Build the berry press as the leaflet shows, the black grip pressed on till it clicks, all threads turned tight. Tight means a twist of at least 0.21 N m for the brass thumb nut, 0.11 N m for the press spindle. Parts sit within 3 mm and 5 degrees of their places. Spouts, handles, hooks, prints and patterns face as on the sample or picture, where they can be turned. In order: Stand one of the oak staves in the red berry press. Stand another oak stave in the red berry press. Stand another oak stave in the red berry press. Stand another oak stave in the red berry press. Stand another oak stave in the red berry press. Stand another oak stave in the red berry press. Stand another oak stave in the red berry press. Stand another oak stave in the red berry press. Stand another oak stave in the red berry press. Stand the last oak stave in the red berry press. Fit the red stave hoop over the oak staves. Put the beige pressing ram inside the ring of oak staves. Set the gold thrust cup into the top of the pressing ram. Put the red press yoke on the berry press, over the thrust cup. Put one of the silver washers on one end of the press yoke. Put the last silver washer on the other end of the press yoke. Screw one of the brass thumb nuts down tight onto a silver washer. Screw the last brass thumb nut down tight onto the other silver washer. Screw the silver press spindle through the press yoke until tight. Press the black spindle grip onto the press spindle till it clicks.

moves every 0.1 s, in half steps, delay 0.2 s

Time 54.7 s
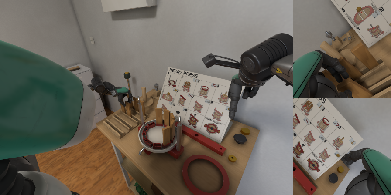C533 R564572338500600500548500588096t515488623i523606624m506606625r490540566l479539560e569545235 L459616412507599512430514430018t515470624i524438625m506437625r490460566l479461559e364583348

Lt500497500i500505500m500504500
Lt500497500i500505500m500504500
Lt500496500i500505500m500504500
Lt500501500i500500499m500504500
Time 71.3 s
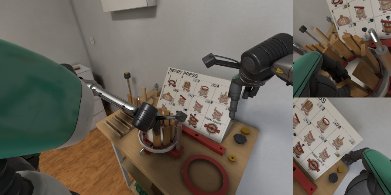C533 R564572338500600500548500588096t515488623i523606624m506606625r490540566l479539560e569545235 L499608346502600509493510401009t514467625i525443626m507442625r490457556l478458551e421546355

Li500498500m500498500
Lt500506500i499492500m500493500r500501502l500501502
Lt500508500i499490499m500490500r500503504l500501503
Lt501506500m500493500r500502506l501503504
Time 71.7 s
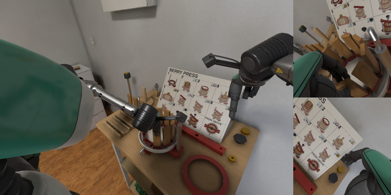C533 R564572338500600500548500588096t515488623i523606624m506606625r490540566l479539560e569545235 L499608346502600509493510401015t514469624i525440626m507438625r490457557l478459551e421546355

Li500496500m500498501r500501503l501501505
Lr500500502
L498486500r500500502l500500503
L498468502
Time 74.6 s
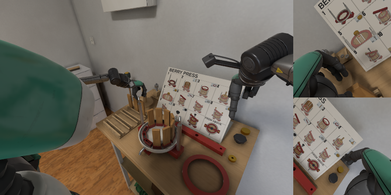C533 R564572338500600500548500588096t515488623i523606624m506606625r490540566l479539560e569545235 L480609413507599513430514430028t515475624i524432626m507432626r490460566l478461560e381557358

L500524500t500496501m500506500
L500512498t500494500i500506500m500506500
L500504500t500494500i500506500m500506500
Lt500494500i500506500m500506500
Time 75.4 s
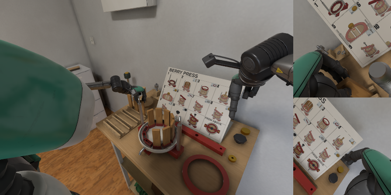C533 R564572338500600500548500588096t515488623i523606624m506606625r490540566l479539560e569545235 L480616414507599513430514430009t515468626i524444626m506444627r490460566l478461560e381560358

L500482500t508451470i495522488m498523485e498486498
L498464496t508453471r500500497l500500497
L493456483i496524488r500500497l500500498
L483460466t507455472r500500497l500500498
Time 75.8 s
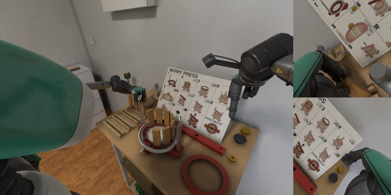C533 R564572338500600500548500588096t515488623i523606624m506606625r490540566l479539560e569545235 L480614414507599513430514430005t515465624i523444625m505445625r490460563l479460557e381558358

L471456447i495523488r500500497l501499498
L462450430
L459448418r500499497l500499498
L458448412e442484471
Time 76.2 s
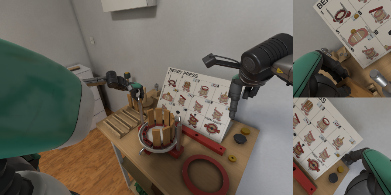C533 R565572338500600500548500588096t515488623i523606624m506606625r490540566l479539560e569545235 L475604404508599513431515429005t515465624i524444625m507445625r490460560l479460554e372555355

L462450410498502502500e450484471
L470454411496504502500r499499498l500499498e460486474
L492466415
L516480417494502501500
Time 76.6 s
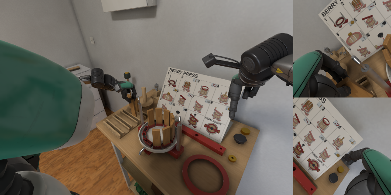C533 R564572338500600500548500588096t515488623i523606624m506606625r490540566l479539560e569545235 L468595388508599513430515430005t515465624i523444625m507445625r490459558l479459552e362553349

L542502417r500498499
L560514417496502502500
L568524418e572478531
L566524420
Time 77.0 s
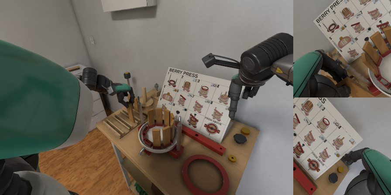C533 R564572338500600500548500588096t515488623i523606624m506606625r490540566l479539560e569545235 L472593371507599510429512430005t515465624i523444625m507445625r490458556l478458551e367550351

L557522429498500500500
L548522440
L534520459
L520514476
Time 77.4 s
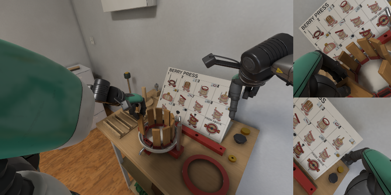C533 R565572338500600500548500588096t515488623i523606624m506606625r490540566l479539560e569545235 L486598355507599509429511431005t515465624i523444625m507445625r490457556l478458551e382547356

L507508489
hold
hold
hold
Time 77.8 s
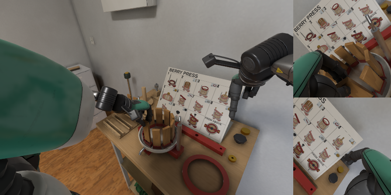C533 R564572338500600500548500588096t515488623i523606624m506606625r490540566l479539560e569545235 L488600351507599509429511431005t515465624i523444625m507445625r490457556l478458551e386548357

hold
L500500500t506455473
L500504500502502498500
L502508500504504498500
L500512498504504500500
L500512498504502500500
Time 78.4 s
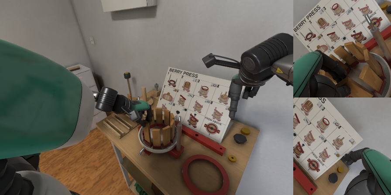C533 R564572338500600500548500588096t515488623i523606624m506606625r490540566l479539560e569545235 L488601351508599510428512431005t515465624i523444625m507445625r490457556l478458551e386548357

L500512500
L500510500
L500510500
L500510500
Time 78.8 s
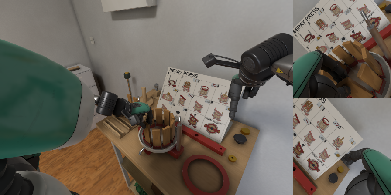C533 R564572338500600500548500588096t515488623i523606624m506606625r490540566l479539560e569545235 L489604351508599512427514433005t515465624i523444625m507445625r490457556l478458551e386550358

L500512500
L500512500
L500512500t503466484i497517493m498517491e502498500
L500510500t500489497i499505498m499505498
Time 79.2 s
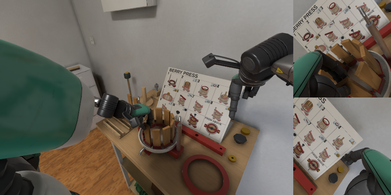C533 R564572338500600500548500588096t515488623i523606624m506606625r490540566l479539560e569545235 L489606351508599512427513433005t515465624i523444625m507445625r490457556l478458551e386551358

L500508500t500501500i499499500m499500500
Li499498500m499499500
Lt500501499i500498499m500498499
L500500500t500501499i500498499m500498499
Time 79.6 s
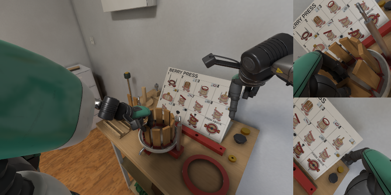C533 R564572338500600500548500588096t515488623i523606624m506606625r490540566l479539560e569545235 L489608352508599512427513433009t515467625i523443626m506443626r490457556l478458551e387551358

Lt500505499i500494500m500493499r500501502l500501501
Lt500508500i500490501m500490500r500502504l500502504
Lt500506500i500493500r500501503l501503504
Lt500503501i500496500r500501506l501501505
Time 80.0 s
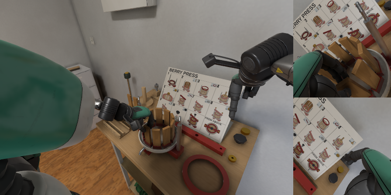C533 R564572338500600500548500588096t515488623i523606624m506606625r490540566l479539560e569545235 L489608352508599512427514433021t515472624i524436625m507436625r490458558l478459552e387551358

L498498498
L498482500t500499500l500500503
L496464502t500499500r500500502
L485454515r500500502l500500502
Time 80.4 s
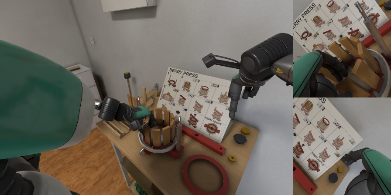C533 R564572338500600500548500588096t515488623i523606624m506606625r490540566l479539560e569545235 L489607351508599511427513433028t515475624i524432625m507432625r490459563l479461557e386550358

L467458531
L447464553r500500502
L433472570r500501501e414506470
L427480580498498500500e415508464
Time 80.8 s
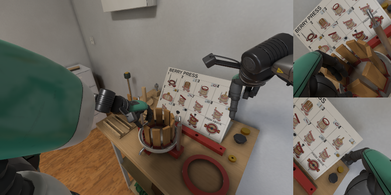C533 R565572338500600500548500588096t515488623i523606624m506606625r490540566l479539560e569545235 L483599357508599512427514433027t515474624i524432625m507432625r490459565l478461559e377549355

L428484584
L438488589
L449492594500498502500
L473500600
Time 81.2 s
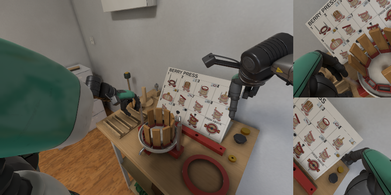C533 R564572338500600500548500588096t515488623i523606624m506606625r490540566l479539560e568545235 L469595374508599511428513432027t515474624i524432625m507432625r490460566l478461559e361552348

L497508604500498500500
L515516606
L519522606500498500500e546498526
L515526604e546498524
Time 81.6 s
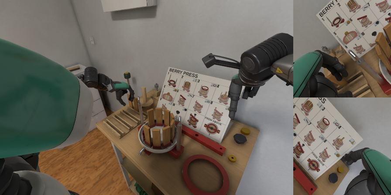C533 R564572338500600500548500588096t515488623i523606624m506606625r490540566l479539560e568545235 L466596393507599510429512431027t515474624i524432625m507432625r490460566l478461559e363554350

L511526603500498498500e548506524
L510526591e542510520
L507526575e541508518
L505520553e531506513
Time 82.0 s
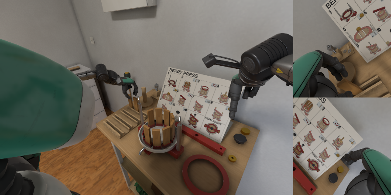C533 R564572338500600500548500588096t515488623i523606624m506606625r490540566l479539560e569545235 L469602416507599509429512430027t515474624i524432625m507432625r490460566l478461559e373555355

L503516532
L503510514
L502502504500500500500
hold
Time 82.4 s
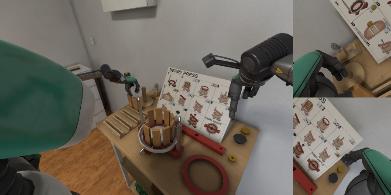C533 R564572338500600500548500588096t515488623i523606624m506606625r490540566l479539560e569545235 L469606424507599510429512430027t515474624i524432625m507432625r490460566l478461559e377556356

hold
L500512500500498500500
L500528500500496500500
L500540500
